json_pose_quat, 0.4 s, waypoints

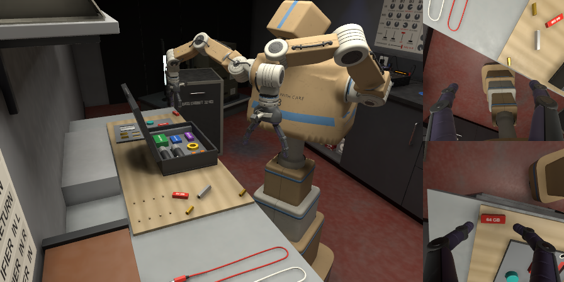R -23 -766 69, 0 0 -100, 34 94 0, 72, tips 0 -45 146, 0 44 146. L 405 59 228, 0 0 -100, 0 -100 0, 126, tips 0 75 146, 0 -74 147. Base. Camera 1200 458 686, -71 -55 -45, -61 79 -1
{"right": {"position": [-0.023, -0.766, 0.069], "rotation": [0.001, -0.170, -0.985, 0.000], "gripper": 0.072, "thumb": [0.000, -0.045, 0.146], "index": [0.000, 0.044, 0.146]}, "left": {"position": [0.405, 0.059, 0.228], "rotation": [0.001, -1.000, 0.000, 0.001], "gripper": 0.126, "thumb": [0.000, 0.075, 0.146], "index": [0.000, -0.074, 0.147]}, "base": [0.000, 0.000, 0.000]}

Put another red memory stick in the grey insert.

{"right": {"position": [-0.023, -0.766, 0.031], "rotation": [0.001, -0.170, -0.985, 0.001], "gripper": 0.073}, "left": {"rotation": [0.000, -1.000, 0.000, 0.001]}}
